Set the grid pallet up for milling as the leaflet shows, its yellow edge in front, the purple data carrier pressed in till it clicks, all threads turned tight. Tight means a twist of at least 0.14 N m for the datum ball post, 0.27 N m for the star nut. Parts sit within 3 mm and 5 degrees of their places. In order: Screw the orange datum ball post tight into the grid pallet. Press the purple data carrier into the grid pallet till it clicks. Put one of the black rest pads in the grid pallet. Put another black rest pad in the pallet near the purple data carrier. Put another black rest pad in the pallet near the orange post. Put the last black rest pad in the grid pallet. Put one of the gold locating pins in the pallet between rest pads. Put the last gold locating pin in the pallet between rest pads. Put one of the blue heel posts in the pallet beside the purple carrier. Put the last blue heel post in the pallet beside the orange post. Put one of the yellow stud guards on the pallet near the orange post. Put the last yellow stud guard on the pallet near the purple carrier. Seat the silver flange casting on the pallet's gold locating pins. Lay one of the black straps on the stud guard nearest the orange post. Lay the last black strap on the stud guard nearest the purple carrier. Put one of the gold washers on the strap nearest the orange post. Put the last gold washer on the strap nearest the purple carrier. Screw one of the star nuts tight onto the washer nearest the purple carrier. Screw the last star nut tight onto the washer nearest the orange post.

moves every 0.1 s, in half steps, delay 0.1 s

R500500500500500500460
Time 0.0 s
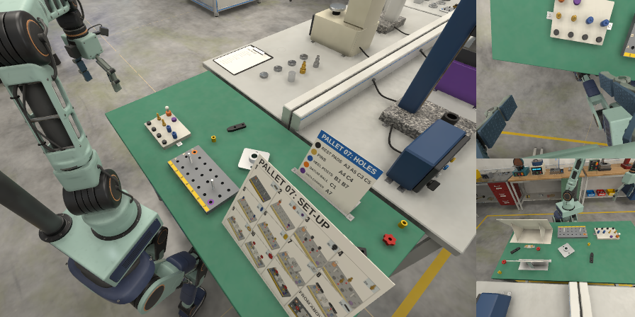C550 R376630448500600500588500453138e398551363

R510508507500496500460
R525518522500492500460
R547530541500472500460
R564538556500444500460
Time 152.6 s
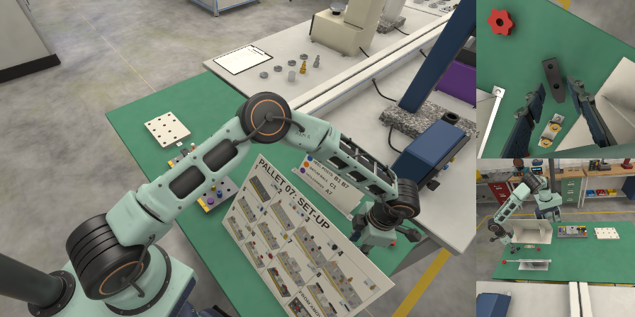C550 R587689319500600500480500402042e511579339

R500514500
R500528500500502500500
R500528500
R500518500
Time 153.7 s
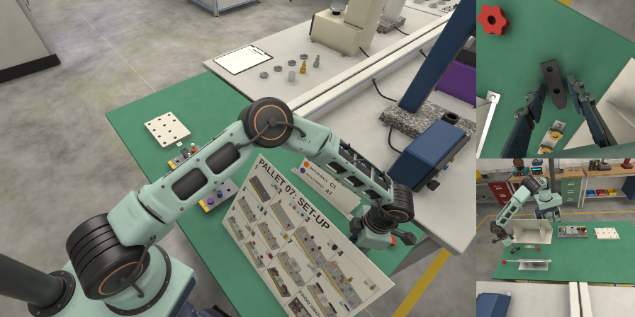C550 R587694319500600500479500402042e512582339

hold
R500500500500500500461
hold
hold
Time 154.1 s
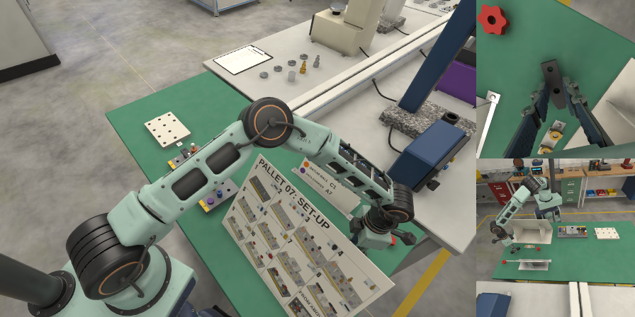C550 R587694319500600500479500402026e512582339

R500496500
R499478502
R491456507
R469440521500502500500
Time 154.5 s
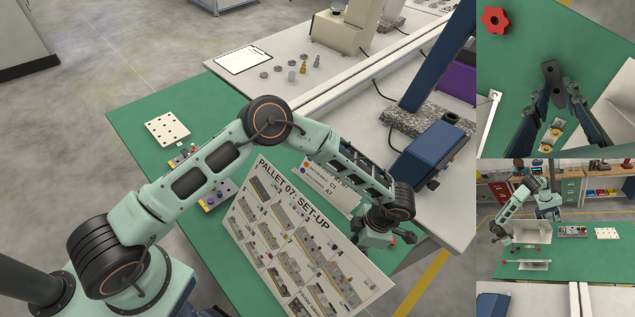C550 R586690319500600500479500402026e510579340

R449434540e445446534
R435440556501506502500e433450542
R433454565501510502500
R433460571499514502500
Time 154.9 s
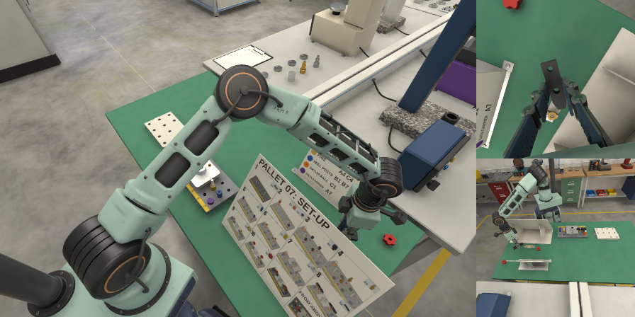C550 R573678330501600501474501403026e496567347

R434460575499516502500
R437464578501516502500
R439466578501516502500e430480531
R442466579501516502500e430486531
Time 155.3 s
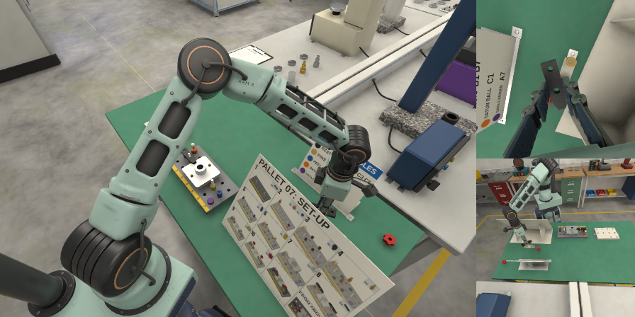C550 R559670346500600500463500407026e480561354

R443466583500516500500
R444466581498516501500
R442466581501518502500
R442468581501518502500
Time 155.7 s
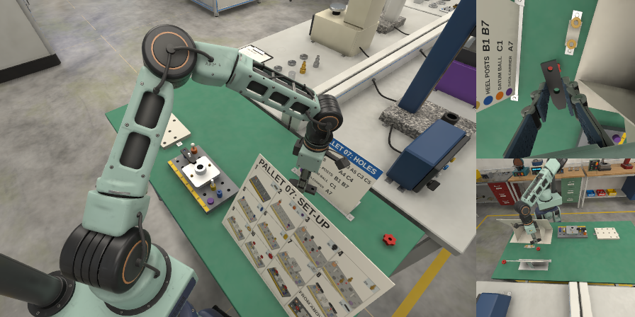C550 R547662364500600500451500413026e466558358

R437468578501518502500e435496514
R431470572500516500500e433496513
R424472568500516500500e429492506
R415478553500516500500e427488498
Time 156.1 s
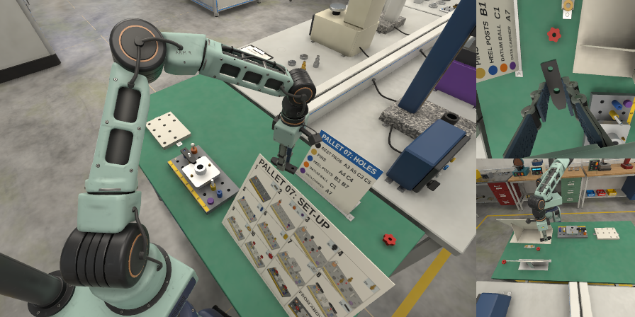C550 R532656380500600500440500420026e451556360

R407486539501518502500e423486493
R400492522501518502500e419482486
R397500505501516502500e417480480
R395512491500516500500
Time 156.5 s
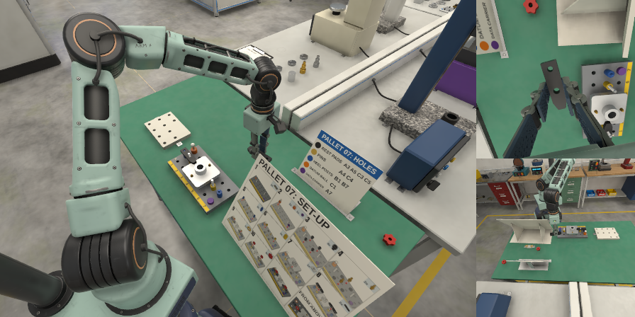C550 R510654385500600500430500428026e433553357

R401518481498516501500
R403526474499514502500
R410532468499512502500
R413542465498510501500e438498472
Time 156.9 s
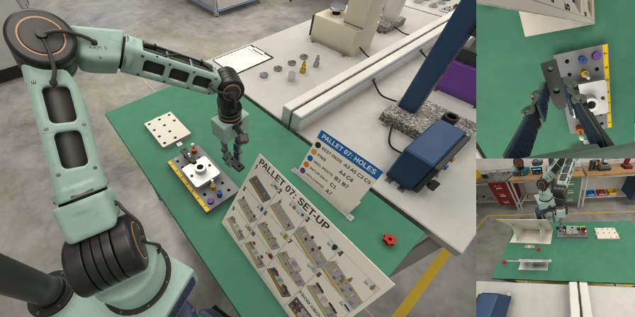C550 R489660379500600500423500436026e417549350

R421546464500506500500e447502476
R447546474
R471542485
R488532493499500502500
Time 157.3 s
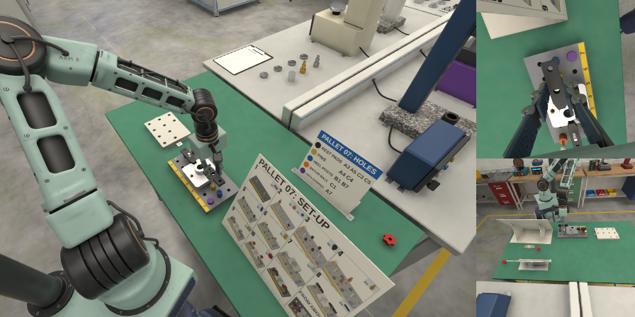C550 R477670373500600500421501439026e409550347

R496516499
R500506500
hold
hold
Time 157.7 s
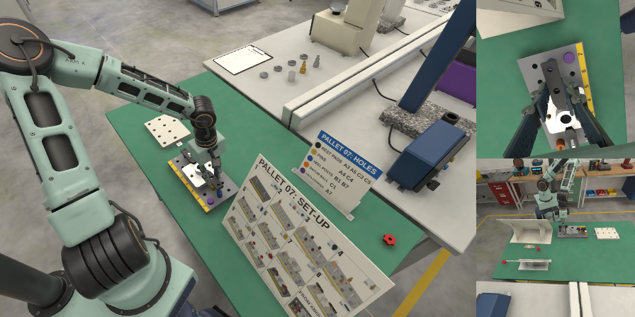C550 R477673373500600500421500439026e410551348

hold
R498500501
R498504501
R499508502
R501510502
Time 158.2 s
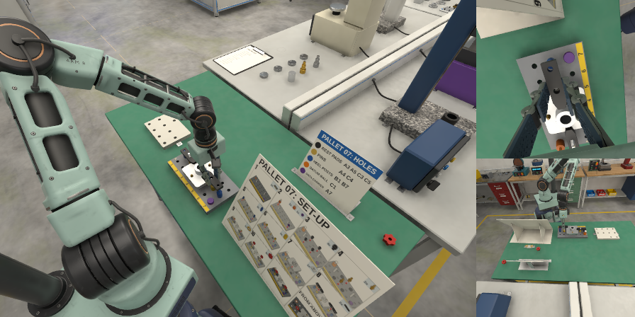C550 R476674373500600500421500439026e410552349

R500510500
R500510500
R500510500
R500510500
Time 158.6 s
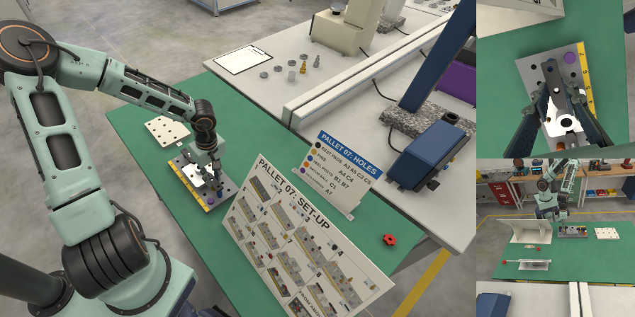C550 R476676373500600500421500439026e410553350

R500510500
R500510500
R500510500
R500510500
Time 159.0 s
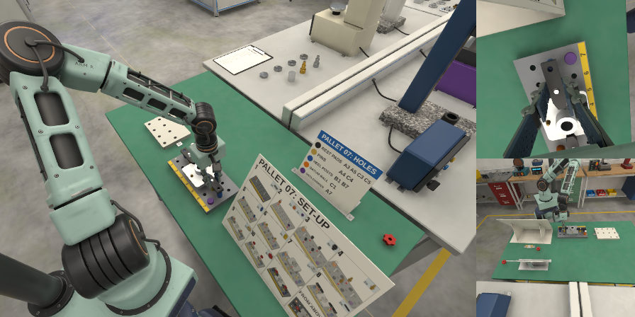C550 R476679373500600500421500439026e411554352

R500510500
R500510500
R499510498
R499506498
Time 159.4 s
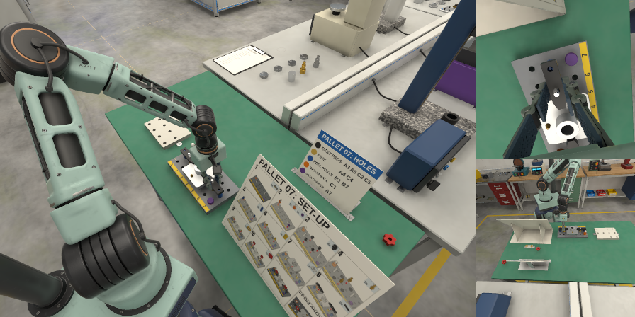C550 R476681373500600500421500439026e412555353

R500502500
hold
hold
R500500500
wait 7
R500500500500500500512
hold
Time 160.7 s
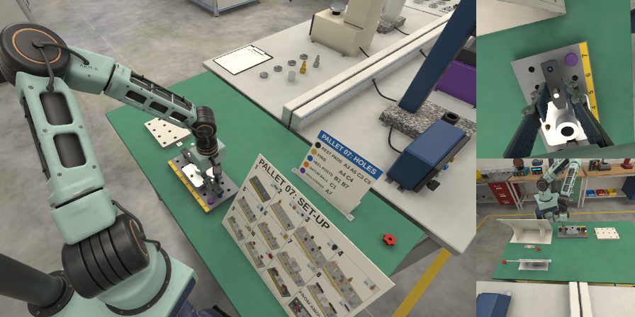C550 R476681373500600500421500439026e412555353

hold
hold
R500498500
R500482500
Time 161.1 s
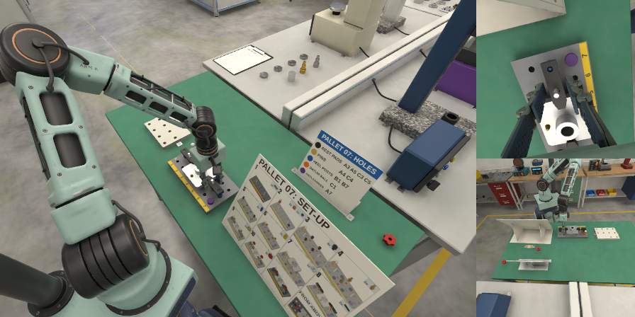C550 R476681373500600500421500439038e412555353

R500460500
R508436506500504500500
R523422516500510500500
R548432530500526500500e510502505
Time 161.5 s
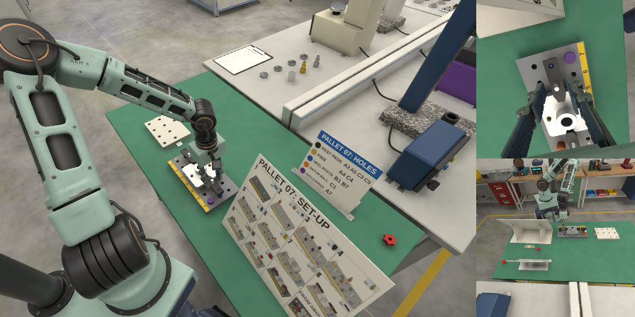C550 R478671374500600501420500440038e411549347

R573450544498544501500e526528538
R590472547498560501500e546544560
R599486540500568500500e560550564
R601496527500570500500
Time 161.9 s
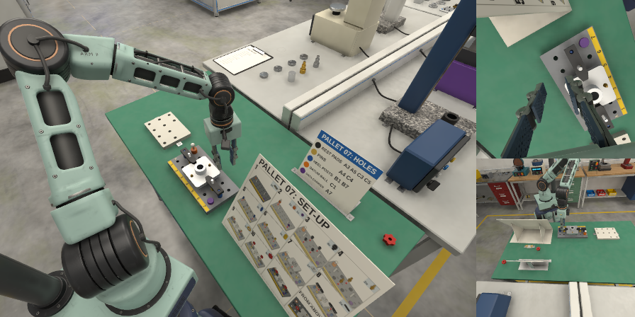C550 R494661383500600500404500473038e419557358

R604502516502570499500
R609508502502572499500
R604512487502572499500e580546533
R601514469502572499500e576544526
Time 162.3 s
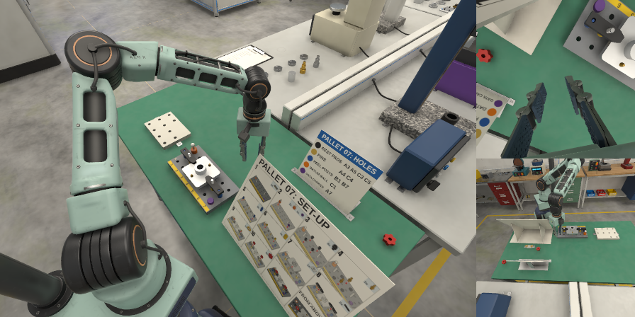C550 R517662386499600499403499526038e437568368

R593518454501570498500
R585520440499562498500
R577522428500552500500
R565526423502532499500e562518499
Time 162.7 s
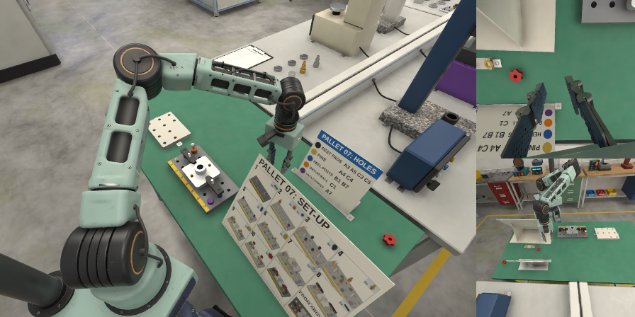C550 R536666375499600499427500569038e454574370

R557530417501514498500e557516496
R550534413e558514492
R545538412e559514489
R537546412
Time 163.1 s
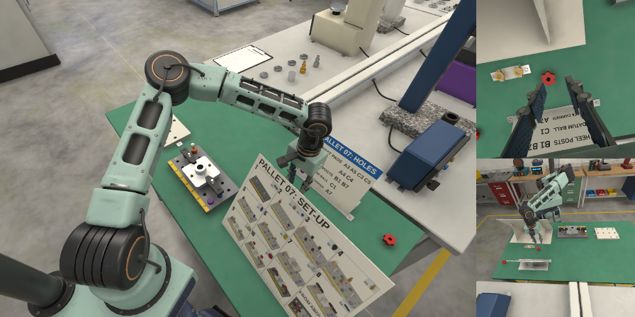C550 R549673357499600500435499576038e468578369

R531554420
R521556436
R512548463
R505534482
